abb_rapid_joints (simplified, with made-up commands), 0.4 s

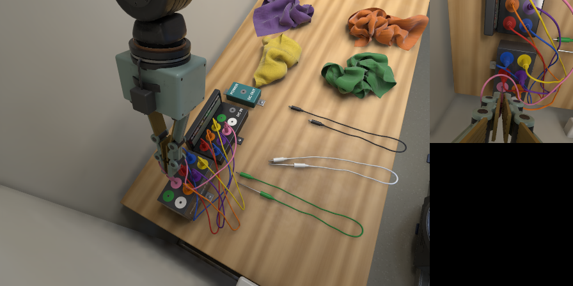R joints -17 69 40 25 65 -83, 1069 449 160, 1 40 -92, -100 0 -2, 4. Torso joints 183. Base. Camera 825 552 615, 34 -36 -87, -87 -47 -14
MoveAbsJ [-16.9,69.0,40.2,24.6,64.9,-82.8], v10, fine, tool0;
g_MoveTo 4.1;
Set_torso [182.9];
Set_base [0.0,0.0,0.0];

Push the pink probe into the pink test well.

MoveAbsJ [-17.0,71.1,40.4,24.8,62.9,-83.6], v100, fine, tool0;
g_MoveTo 0.3;
Set_base [-0.1,0.0,0.0];
